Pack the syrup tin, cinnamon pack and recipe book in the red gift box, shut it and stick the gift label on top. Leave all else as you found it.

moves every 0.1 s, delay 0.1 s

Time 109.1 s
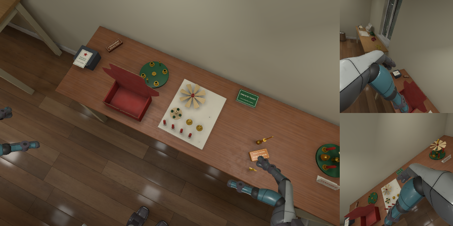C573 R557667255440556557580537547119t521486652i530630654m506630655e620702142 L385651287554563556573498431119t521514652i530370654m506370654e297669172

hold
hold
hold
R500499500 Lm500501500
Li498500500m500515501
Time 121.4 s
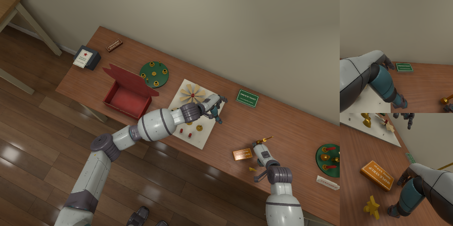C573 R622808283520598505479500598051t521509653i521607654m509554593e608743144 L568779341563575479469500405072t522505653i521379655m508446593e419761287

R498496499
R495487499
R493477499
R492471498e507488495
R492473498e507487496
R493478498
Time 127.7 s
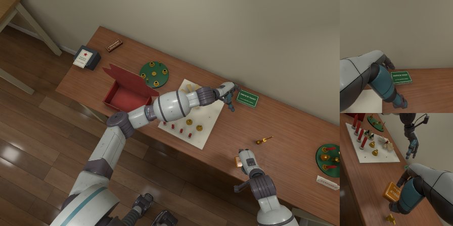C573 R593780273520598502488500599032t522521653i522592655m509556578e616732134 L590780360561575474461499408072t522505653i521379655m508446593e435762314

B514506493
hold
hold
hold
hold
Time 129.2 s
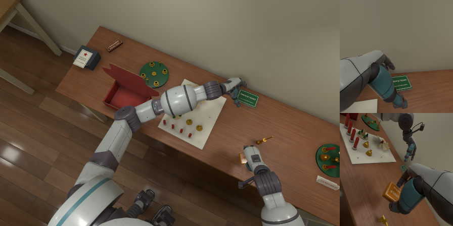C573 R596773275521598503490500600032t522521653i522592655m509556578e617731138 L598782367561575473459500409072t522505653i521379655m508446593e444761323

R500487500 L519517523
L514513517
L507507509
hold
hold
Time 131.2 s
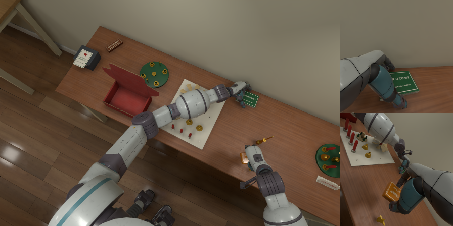C573 R596769275520598502490500599032t522521653i522592655m509556578e618729139 L614810373561575473459500409072t522505653i521379655m508446593e466762315

L500502500
L500503500
hold
L500501500t499500500
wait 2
L500502500
L500504500t498500500
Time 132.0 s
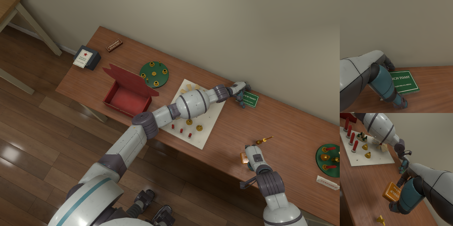C573 R596769275520598502490500599032t522521653i522592655m509556578e618729139 L614810373561575473459500409072t522505653i521379655m508446593e466762315

hold
Lt497500500
hold
Li499499499
L501504499t497499500i499500500
Lt498496500i500504500
Lt499492500i500508500
Lt499489500i500511500
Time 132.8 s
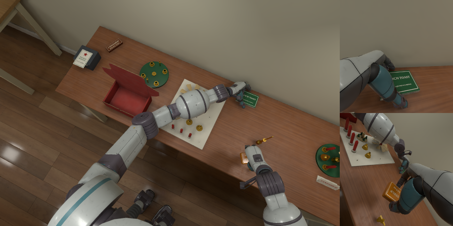C573 R596769275520598502490500599032t522521653i522592655m509556578e618729139 L614810373561575472459499409072t523505654i522379655m508446593e467762315

Lt498488500i499512500
Lt497488500i499511500
L500504500t497494500i499507500
L500504500500500500500t498483500i501518500m501500497
Lt499472498i502528498m501501496
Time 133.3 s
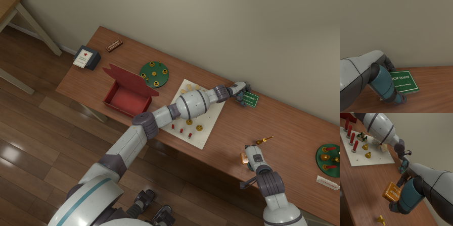C573 R596769275520598502490500599032t522521653i522592655m509556578e618729139 L614810373561574473459500409056t524494653i522391654m508446593e467762315

Lt499469498i502529498m500500496
L500503500t499469497i502530497m500500496
L500494500t499471497i502529497m500500496
L500483500t499472498i502527498m500500496
L500471500t500474498i502526498m500500496
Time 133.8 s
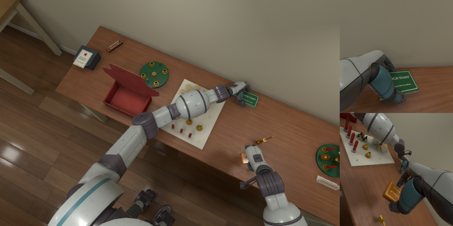C573 R596769275520598502490500600032t522521653i522592655m509556578e618729139 L614810373561575473459500409052t523492653i521393655m509446586e466762315

L498464499t501476498i502524498m500500496e492491510
L490463493500501500500t501477498m500500496e483494512
L481465485500502500500i502523499e473499511
L471475475500504500500t501478499i502522499m500499498e462506507
L465481469500505500500t501479499i502520499e456509505
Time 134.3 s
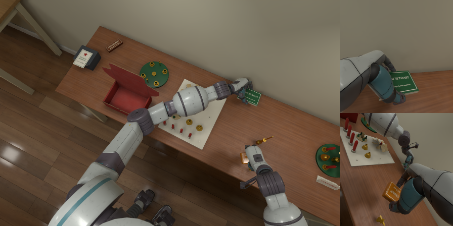C573 R596769275520598502490500599032t522521653i522592655m509556578e618729139 L610793370561575473459500409053t522492653i521393655m509446580e459760319

L461487466499506500500t501480499m500499499e454509504
L461487465499506500500e454507503
L461486465499506500500i502519499e455504502
L461487465499506500500t501481499e456502502
L461488465499506500500e457500502
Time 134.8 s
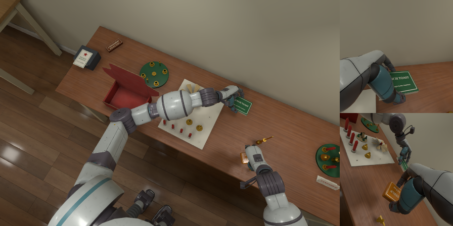C573 R596769275520598503490500599032t522521653i522592655m509556578e618729139 L591784353558575468451501413053t522492653i521393655m509444579e436765321

L460488465499506500500e458498501
L461487466499506500500e459496500
L461487466499505500500e459494500
R500500500 L461488465499505500500
L461487465499506501500t501482500i502518500
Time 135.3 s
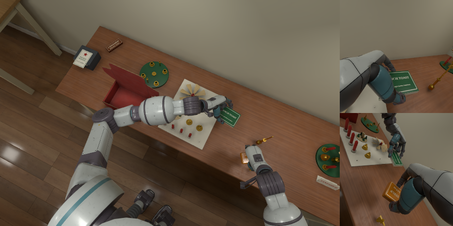C573 R596769275520598503490500599032t522521653i522592655m509556578e618729139 L571778334556574464444501417053t522493653i521393654m509444579e414764321

L463488467499506501500
L466489470499505500500
L473491476499504500500t502479499i503521499
L481493483499504500500t502475498i503524498e481490502
L490497491t502473498i503526498e490492503
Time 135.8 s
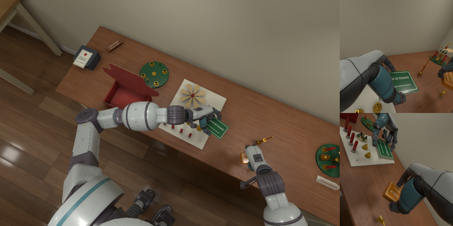C573 R596769275520598502490500599032t522521653i522592655m509556578e618729139 L553771318553574459438501421054t522493653i521393655m509444579e396761319

Lt502474498i502525498e496496502
L500500499t502475498i502524498
Lt502476498i502523498
hold
Lt501477499i502522499
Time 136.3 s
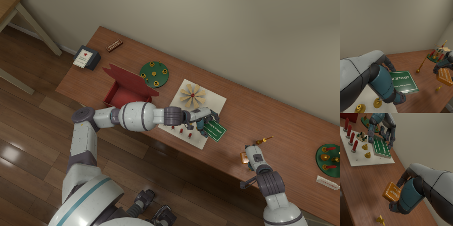C573 R596769275520598502490500599032t522521653i522592655m509556578e618729139 L550771316552574458437500423053t523492653i521393655m509444579e393759320

Lt501478499i502521499 B499501500
Lt501479499i502520499 B498503501
B497507503
Lt501480499 B495512505
B492516507
B490519508
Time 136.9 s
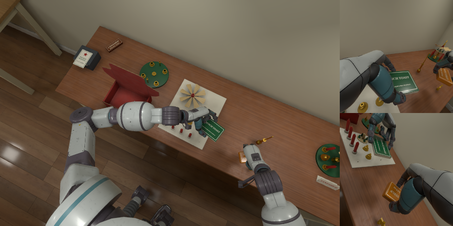C573 R594769276520598503489499599032t522521653i522592655m509556578e616729141 L548771316552574458437500422053t523492653i521393655m509444579e389759320

B488522510
B487526511
B485529512
B484531513
B483533514
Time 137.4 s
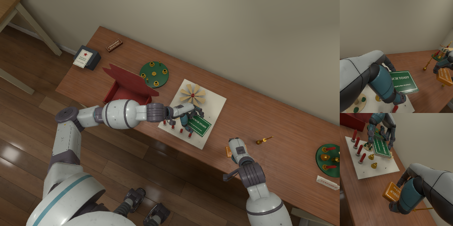C573 R576769284520598503486500599032t522521653i522592655m509556578e604729150 L528771323554574460440500420053t523492653i521393655m509444579e371759321

B482535515
Rt500517497i503482496 B481537516
B480538516
B480539517
Rt500519497i502482496 B480540517
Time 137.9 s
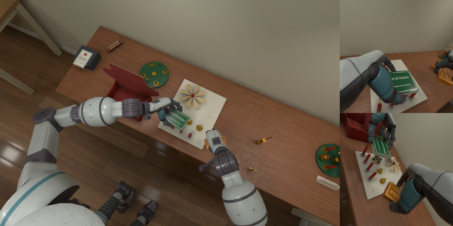C573 R549769295520598504480500598032t521521653i522591654m509556578e585729162 L500771331556574463444500417053t523492653i521393655m509444579e343759320

Rt501521497i502481496 B479540517
Ri502480496 B479539516
B480538516
B481537516
B482536515
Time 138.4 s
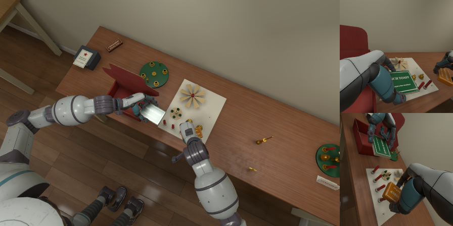C573 R519769305520598506474500597032t521521653i522591654m509556578e563729174 L468771338558574466450500414053t523492653i521393655m509444579e312759317

Rt502520497i503481496 B483534514
B484531513
Rt502519497i503482496 B485528513
B487526511
B489523510
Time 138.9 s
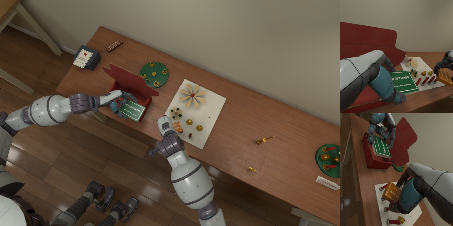C573 R494769312520598507469500595032t521521653i522591654m509556578e545729184 L441771342560574469454500411053t523492653i521393655m509444579e286759313

B490519508
B492515507
B494512505
B496508503
hold
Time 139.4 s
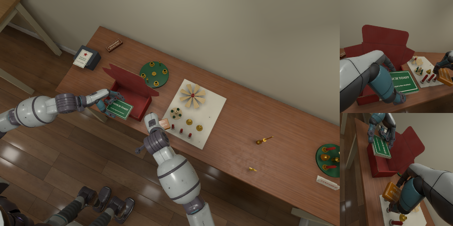C573 R480769315519598507467500594032t521521653i522591654m509556578e534729189 L426770344561574471457500410053t523492653i521393655m509444579e272759311

hold
hold
R505499502501505506500 L505506510
R508498504501509511500 L509512521
R510498505501511513500 L513517529
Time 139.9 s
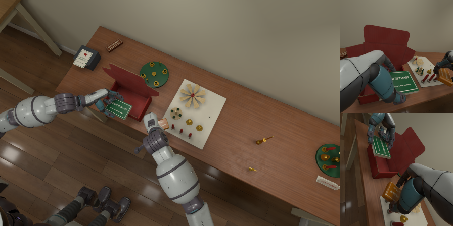C573 R480769316517598507469498595032t521521653i523591654m509556578e533729188 L425771345560574471457500410053t523492653i521393655m509444579e272759311

R510498506502512513500 L515518533
R511499505502512514500 L513517529
R511499505502512514500 L509513521500499500500
R510498504502512514500 L505506510
R509498504502511513500 L501501503
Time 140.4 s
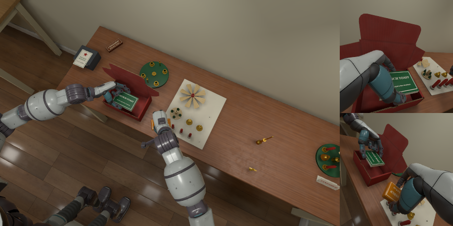C573 R483768318496600508489491599032t521521653i523591654m509556578e533730183 L431780359560574470456499410053t523492653i521393655m509444579e280762314

R510498504502511513500
R510500504502512513500t503520497
R510500504502512513500
R510500504502511513500
R510499505502512514500
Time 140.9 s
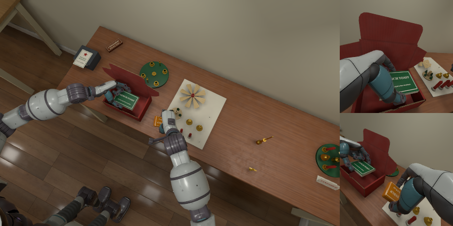C573 R488768321472595515515488598032t522521653i523591654m509556578e532731178 L432781360561574471457500410053t523492653i521393655m509444579e281762314

R509499505502512514500
R509500504501512513500e499501492
R509500504501511513500
R509500503502511513500
R509500503502512513500
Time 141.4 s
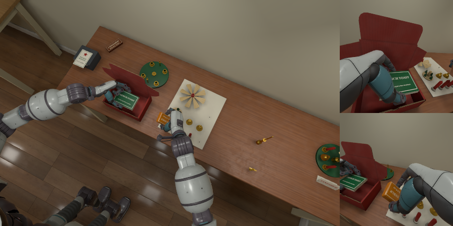C573 R492767324454585525538493592032t522521653i522591654m509556578e531732174 L432780360561574471457500410053t523492653i521393655m509444579e281762314

R510500503502512513500
R508500504502511512500
R505500503501507508500
hold
hold
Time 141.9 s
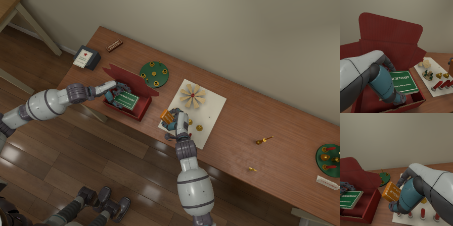C573 R496767327443573538555500584032t522521653i522591654m509556578e530735170 L432781360561574471457500410053t523492653i521393655m509444579e281762314

hold
hold
hold
L504511503
L507524506
L508535507e509509497
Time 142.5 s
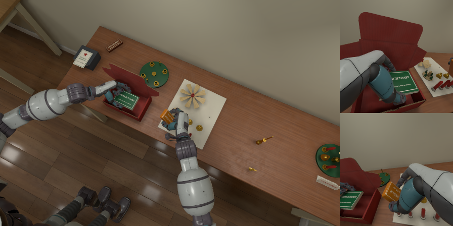C573 R496767327443573538555500583032t522521653i522591654m509556578e530735170 L432781360561574471457500410053t523492653i521393655m509444579e282762314

L508537506
L506538504
R500499499 L503535501
L501529500
L501522500
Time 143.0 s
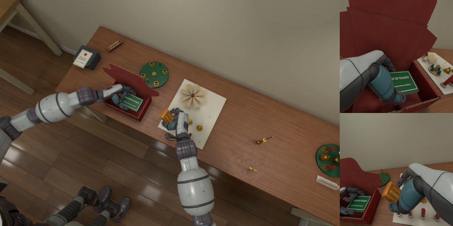C573 R496767327443573538555500583032t522521653i522591654m509556578e530735170 L436801363560574471457499410053t523492653i521393655m509444579e286768311

L500516500
L500513499
L500507500
L500502500
hold
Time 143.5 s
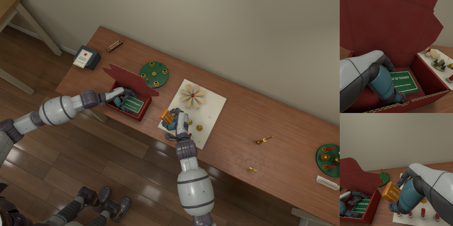C573 R496767327443573538555500583032t522521653i522591654m509556578e530735170 L436809363561574471457500410053t523492653i521393655m509444579e287771308

hold
Lt500490500i500510500
L500501500500501500500t499500500i499500500
Lt500501500i500499500
hold
Lt500501500i500499500
Li500499500
Lt499505500i500495500m500500501
Li500493500m500501506
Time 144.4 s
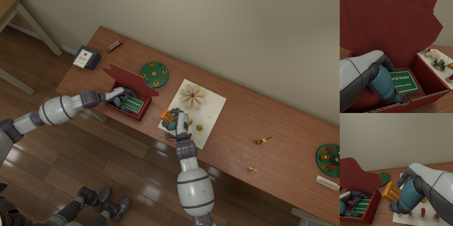C573 R496767326443573538555500583032t522521653i522591654m509556578e530735170 L436809363560574471456500410057t524495653i521391655m509444579e287770308

Lt498505500i500493500m500500507
Lt497503500i500495500m500500507
R494497503 L500493500i500499500m500500507
R484492508500499500500 L499480500t496501500i500502500m500501506
R472486515500498500500 L497466501t499499500i500503500m500501505
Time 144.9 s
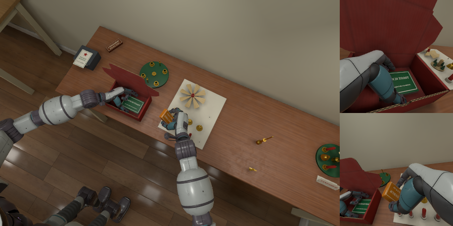C573 R494766327443573538555500583032t522521653i522591654m509556578e530736170 L436808363560574470456500410066t521501653i521383655m509445589e287770309

R463482520500497500500 L496458502t500498500e493485511
R457480523 L492455500t501498500m500500501e489482512
R455479523500497500500 L485454497e483480510
R453483524500497500500 L472465496t501498500i500503500
R452487525500496500500e488515545 L458478500t501495500i500506500
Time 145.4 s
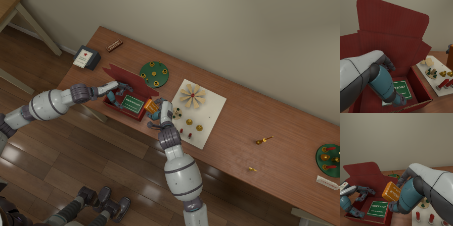C573 R474757338441573535551500586032t522521653i522591654m509556578e527744187 L431786363561574471457500410062t521499653i521386655m509446593e282763313

R452498526500496499500e485516543 L447493503t500492500i500509500
R454509526500495499500e482518540 L443500506t500490500i500510500
R456521524500495500500e479522534 L444505508t500490500i500504500
R460530521e477524526 L446505512t500497500i500504500
R465535517 L455504519500497500500t500497500i500503500
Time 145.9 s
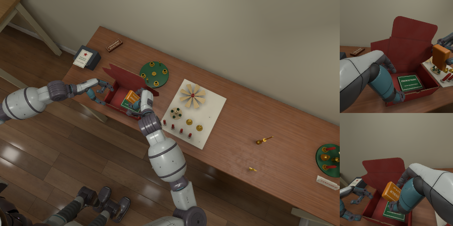C573 R450761351439573530544500590032t522521653i522591654m509556578e518754208 L404783365561574471457500410045t522487653i521397655m509446593e258750308

R470538514 L466504527500492500500t500500499i500502500
R476535511 L481506536499487500500t500491499i501509499m500500498
R483527508 L493505545499483500500t500499500i500501500m500499500
R490516505 L502505550500481501500t500496500i500504500
R496507502 L505504553500480501500t500502500i499496500m500500501e531527507
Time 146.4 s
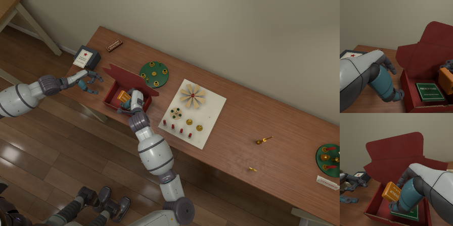C573 R437778358439573530544500590032t522521653i522591654m509556578e507765215 L392785384565574483476499403038t521482653i522403655m509446592e251746305

L507503554500479500500t500501500e536528509
L507504554501479500500
R500500500 L507505554501480501500
L507504555501480501500
L507504555501479501500e550520513
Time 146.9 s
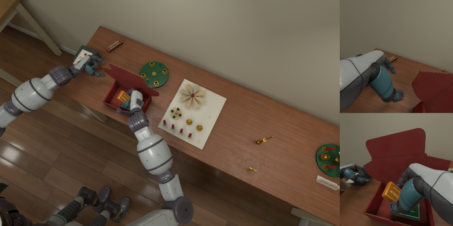C573 R436779358439573530544500590032t522521653i522591654m509556578e506767216 L394788413567574506510499401040t521483653i521400654m509446593e270759310

L508505554501479501500e553516514
L509504554501479501500e556512515
L509504554501479501500e559507516
L509504553501479501500e559502517
L509504551501480501500e559497518
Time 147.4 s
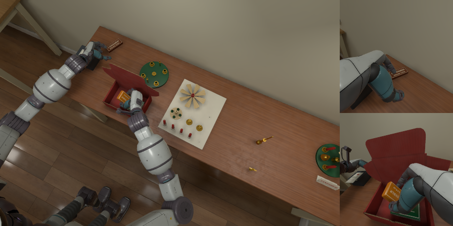C573 R436779358439573530544500590032t522521653i522591654m509556578e505767216 L397790443560574529544499410040t521483653i521400654m509446593e296765317

L508504543500482501500e553494516
L507502533501486501500e543492513
L505500521501491501500
L502500509
hold
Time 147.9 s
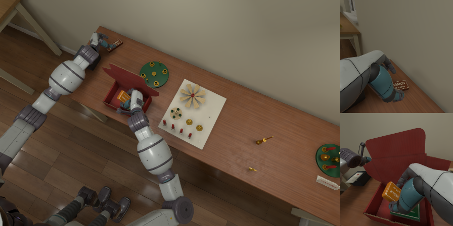C573 R436779358439573530544500590032t522521653i522591654m509556578e506767216 L400791461552575542563499423040t521483653i521400654m509446593e319762325

hold
hold
R499510504500499500500
R498522509
R497531511e492507503
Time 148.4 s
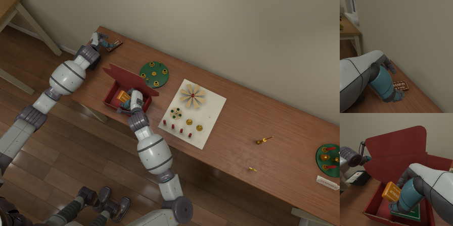C573 R436782359438573529543500590032t522521653i522591654m509556578e505767216 L400791461551575542564500423040t521483653i521400654m509446593e320762325

R498533511
R499533508500500500500
R498533504
R499526501t501521497
R499519500
